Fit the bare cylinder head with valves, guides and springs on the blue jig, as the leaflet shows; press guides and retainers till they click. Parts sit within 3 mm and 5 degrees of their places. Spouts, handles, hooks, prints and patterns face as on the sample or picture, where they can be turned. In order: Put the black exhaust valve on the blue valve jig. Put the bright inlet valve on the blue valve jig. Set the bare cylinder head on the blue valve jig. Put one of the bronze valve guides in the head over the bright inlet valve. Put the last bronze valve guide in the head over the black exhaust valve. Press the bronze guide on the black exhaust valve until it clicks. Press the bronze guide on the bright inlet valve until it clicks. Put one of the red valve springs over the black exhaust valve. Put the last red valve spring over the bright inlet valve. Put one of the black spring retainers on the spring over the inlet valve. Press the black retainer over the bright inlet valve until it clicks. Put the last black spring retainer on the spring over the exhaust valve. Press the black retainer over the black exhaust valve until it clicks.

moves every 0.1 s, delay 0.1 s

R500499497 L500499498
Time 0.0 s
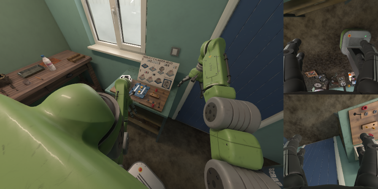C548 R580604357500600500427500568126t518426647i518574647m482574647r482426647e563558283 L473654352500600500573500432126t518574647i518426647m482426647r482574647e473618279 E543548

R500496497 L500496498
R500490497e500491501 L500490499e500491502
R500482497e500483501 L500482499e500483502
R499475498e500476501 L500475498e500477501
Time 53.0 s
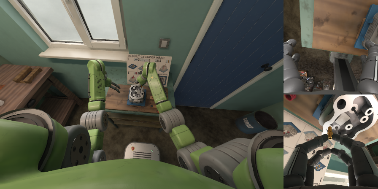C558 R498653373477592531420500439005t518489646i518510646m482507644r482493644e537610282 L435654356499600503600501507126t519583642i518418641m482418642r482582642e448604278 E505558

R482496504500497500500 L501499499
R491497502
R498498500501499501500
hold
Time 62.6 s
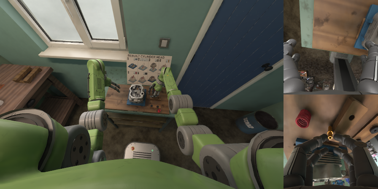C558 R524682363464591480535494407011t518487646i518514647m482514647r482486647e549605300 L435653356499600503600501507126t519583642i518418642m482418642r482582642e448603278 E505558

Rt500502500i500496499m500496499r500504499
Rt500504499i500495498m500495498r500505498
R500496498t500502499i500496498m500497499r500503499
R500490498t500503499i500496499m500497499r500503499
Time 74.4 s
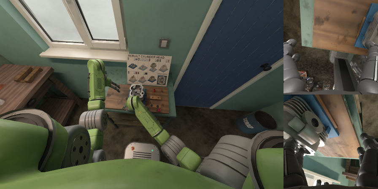C558 R477673341478585548444529423126t517417643i518574646m482574646r482425646e540628254 L435653357499600504600501507126t519583642i518418641m482418642r482582642e448603281 E505558

Rt506531509r500502500
Rt506532509r500503500
R504523501t506534509
Rt506535509r500501500
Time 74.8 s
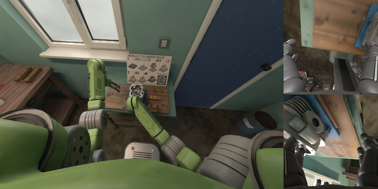C558 R477673341479585548444530423126t518419643i518574646m482574646r482426646e540628254 L435653357499600504600501507126t519583642i518418641m482418642r482582642e448603281 E505558

Rt506536509r500499500
Rt505537509
hold
Rt505536508
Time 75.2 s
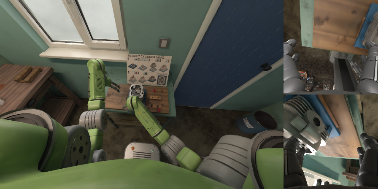C558 R477673342479585549444530423126t519422645i518574646m482574646r482426646e540628254 L435653357499600504600501507126t519583642i518418642m482418642r482582642e448603281 E505558

hold
Rt505536507
Rt505537507
R503524499t504537507
R503516499
R503507499
R502500499
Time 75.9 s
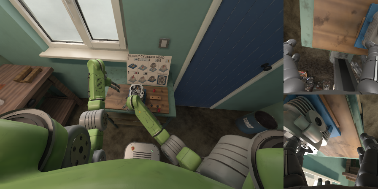C558 R477671341479585547444529422126t520426647i518574646m482574646r482426646e540628254 L435653357499600504600501507126t519583642i518418641m482418642r482582642e448603280 E505558

R500496498
R499489497t501510501
R498486495t500504501
R495484494t499499500
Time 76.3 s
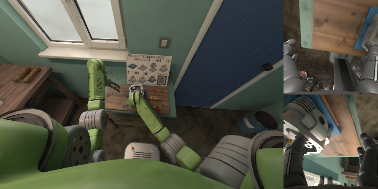C558 R478668339475588540444521420112t524446651i518574646m482574646r482426646e539626253 L435653356499600503600501507126t519583642i518418641m482418642r482582642e448603278 E505558

R493485494t498495499
R494490497t497493499
R497497499t495490498
Rt496487497
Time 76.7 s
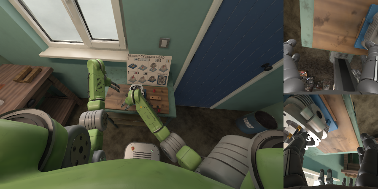C558 R476664339474588539444519420119t522439650i518574646m482574646r482426646e539625255 L435653356499600504600501507126t519583642i518418642m482418642r482582642e448603279 E505558

Rt497489496
hold
hold
R502499498t500499500
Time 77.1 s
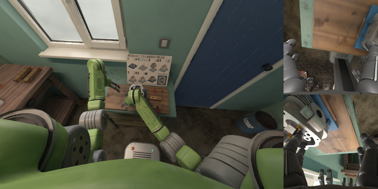C558 R476664339474588539444519419126t518427647i518574646m482574646r482426646e539625255 L435653356499600503600501507126t519583642i518418641m482418642r482582642e448603278 E505558

hold
hold
hold
R501494503
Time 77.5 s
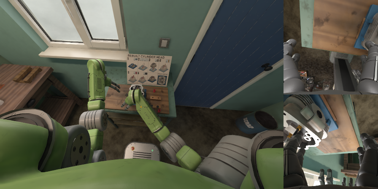C558 R476664339474588539444519419126t518426647i518574646m482574646r482426646e539625255 L435653356499600503600501507126t519583642i518418642m482418642r482582642e448603279 E505558

R500489509
R499491522
R499498534
R499503535
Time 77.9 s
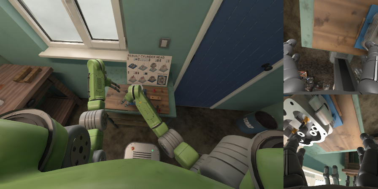C558 R476661344474588539444519419126t518426647i518574646m482574646r482426646e537624259 L435653356499600503600501507126t519583642i518418642m482418642r482582642e448603279 E505558

R500507529
R501511516e496496511
R502513504e500499502
R502508498
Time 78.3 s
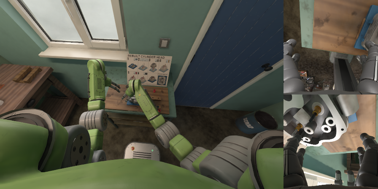C558 R475666357474588539444519419126t518426647i518574646m482574646r482426646e533622267 L435654356499600503600501507126t519583642i518418642m482418642r482582642e448603278 E505558

hold
hold
hold
R500500500
